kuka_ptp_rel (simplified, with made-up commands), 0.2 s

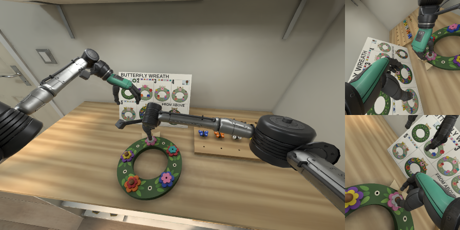R joints 84 8 -88 86 44 -68 63, 515 141 63, 0 2 -100, 92 39 1, 14, tips 13 26 124, 16 65 125, 7 43 74, -10 40 66, -21 39 59. L joints 88 37 -60 49 103 -90 -70, 616 250 180, 1 0 -100, -14 99 0, 78, tips 15 0 124, 21 -93 125, 4 -93 125, -12 -93 122, -27 -91 108. Torso joints 240. Base. Head 3 32. Camera 142 3 484, 78 4 -62, 5 -100 -1

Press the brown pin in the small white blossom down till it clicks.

R: PTP_REL {A1 0.70, A2 0.28, A3 0.76, A4 0.97, A5 0.58, A6 -1.09, A7 -0.17}
R: GRIP(11.8)
L: PTP_REL {A1 -0.15, A2 0.53, A3 0.09, A4 1.10, A5 0.08, A6 0.11, A7 0.52}
L: GRIP(77.9)
